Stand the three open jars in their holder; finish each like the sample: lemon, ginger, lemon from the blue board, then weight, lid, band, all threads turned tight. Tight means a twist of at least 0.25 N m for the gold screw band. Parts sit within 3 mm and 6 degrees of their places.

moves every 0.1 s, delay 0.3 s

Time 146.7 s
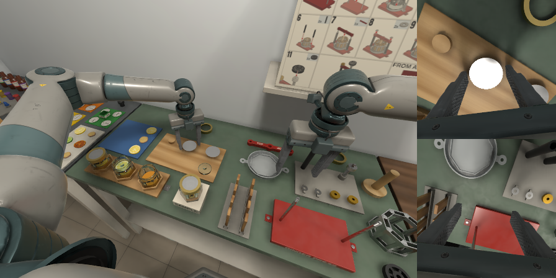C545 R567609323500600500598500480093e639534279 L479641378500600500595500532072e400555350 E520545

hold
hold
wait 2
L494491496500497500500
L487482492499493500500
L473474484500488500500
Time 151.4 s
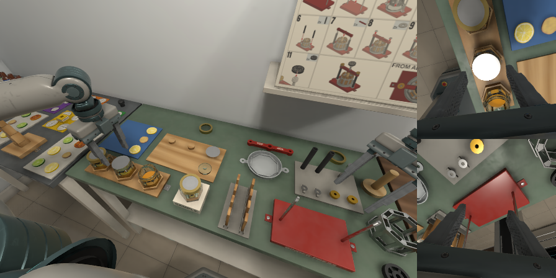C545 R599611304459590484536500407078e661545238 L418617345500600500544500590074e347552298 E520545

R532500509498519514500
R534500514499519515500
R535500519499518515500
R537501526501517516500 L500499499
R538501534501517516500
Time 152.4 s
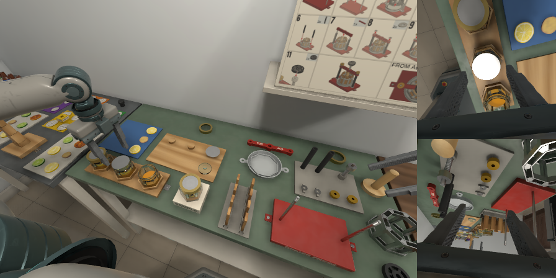C545 R627611319424564511485499401078e664555227 L418616345500600500544500590074e347552298 E520545

R519521566501512501500e479518564
R510527564499511496500
R503534560497510491500
R494536552496508487500
R489534543495507486500
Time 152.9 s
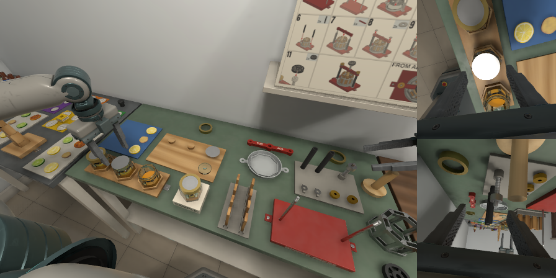C545 R639617344421555527467499406078e658561247 L418616345500600500544500590074e347552298 E520545

R487527532495506487500
R489520522496505489500
R493511513497503492500
hold
hold
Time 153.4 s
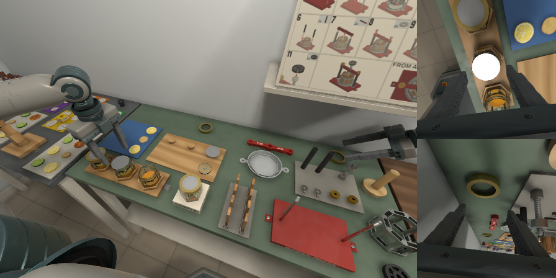C545 R637630363434568531457499410078e650564265 L418616345500600500544500590074e347552297 E520545

R499500499
hold
hold
R502503498
R505508498
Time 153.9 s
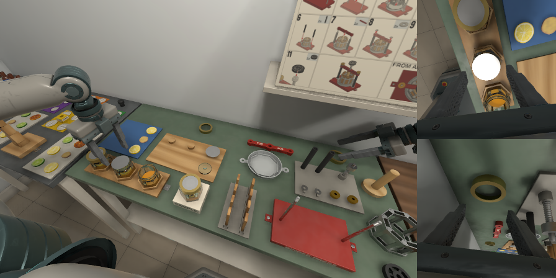C545 R636633366438572531455500410078e649563267 L418616345500600500544500590074e347552298 E520545

R505514498
R503519499
R501520499
R501518499
R500514499
R500510499
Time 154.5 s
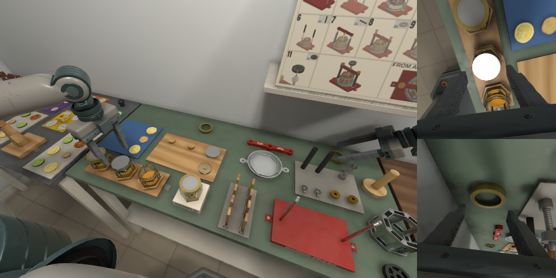C545 R637637366438572530456500410078e648566268 L418616345500600500544500590074e347552298 E520545

R500506499
hold
R500501498
hold
R500500498501500500482
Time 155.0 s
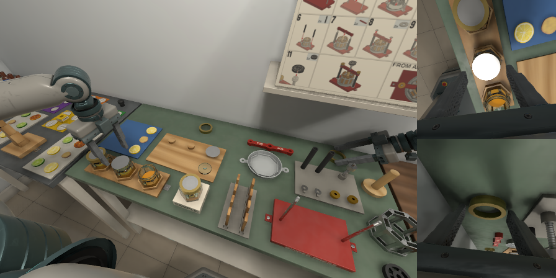C545 R637643366438572531456500410078e646570270 L418616345500600500544500590074e347552298 E520545

hold
hold
hold
hold
hold
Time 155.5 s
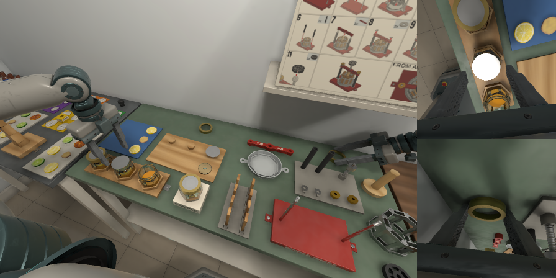C545 R637643366438572531455500410068e646570270 L418616345500600500544500590074e347552298 E520545

R500488498500500501500
R501476496501500502500
R504459489503501507500
R506448479506502512500e520486471
R506442469508503516500
R503443462510503519500
R495452457510503518500
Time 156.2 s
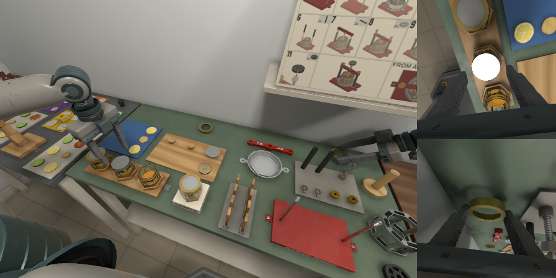C545 R638638365436570532455500411068e648568267 L418616345500600500544500590074e347552297 E520545

R485461455509503516500
R471472453507503513500
R459479454505503510500
R448486458e511492445
R441489464501500502500e507489458
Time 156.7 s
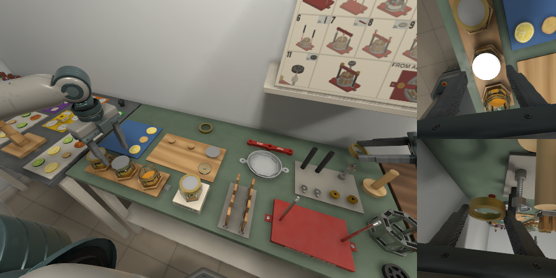C545 R637617351425550543451500413068e659564244 L418616345500600500544500590074e347552298 E520545

R435492472498499498500
R432493479496498494500
R430494483495497492500
R430494486495497490500
R431494488494497490500
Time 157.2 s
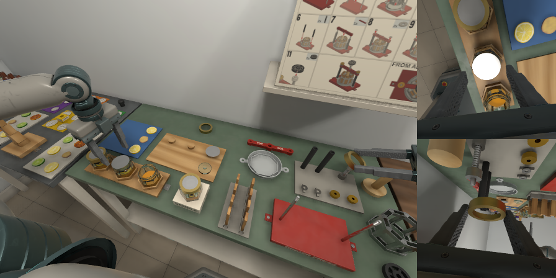C545 R618611335423543547448500414068e664561221 L418616345500600500544500590074e347552298 E520545

R431494489494497489500
R432493490494497489500e495472535
R434494491494497488500
R440494491494497489500
R447495492495497490500
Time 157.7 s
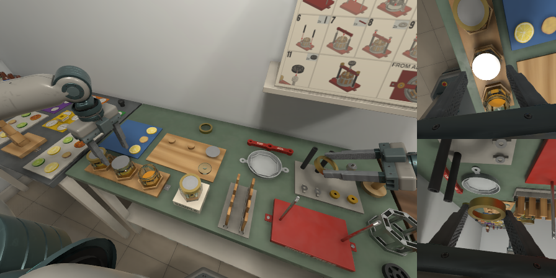C545 R589609330428556540452500413068e664555223 L418616345500600500544500590074e347552298 E520545

R459496493496498492500
R470497494497499494500
R482498496
hold
hold
